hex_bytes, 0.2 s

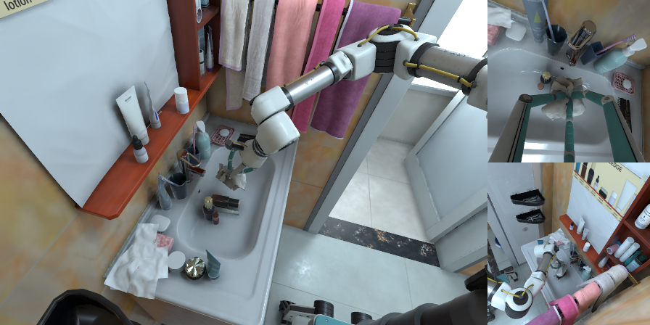R 1 656 538, -38 88 29, 51 -6 85, 7, tips 0 -11 199, 9 5 200, -6 5 200. Base. Camera 895, 5 75 66, 100 -6 0

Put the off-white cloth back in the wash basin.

7619419E47587F77C6F2A800800800800800800800800800800800800
